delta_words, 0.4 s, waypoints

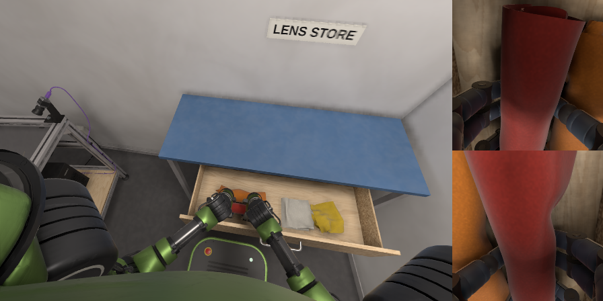R 94 916 223, -18 98 1, -19 -2 -98, 33, tips 0 -23 144, 12 26 146, -12 27 147. L 20 917 234, 17 99 -5, 13 2 99, 33, tips 0 25 145, 12 -23 146, -12 -26 147. Base. Camera 1600, 0 86 51, 100 0 0

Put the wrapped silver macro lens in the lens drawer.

R left 1 down 11 near 10 tipaway 1 close 15t500509497i500492498m500490498 L left 1 down 11 near 10 tipaway 1 close 15t500490497i500507498m500510498 B500500500
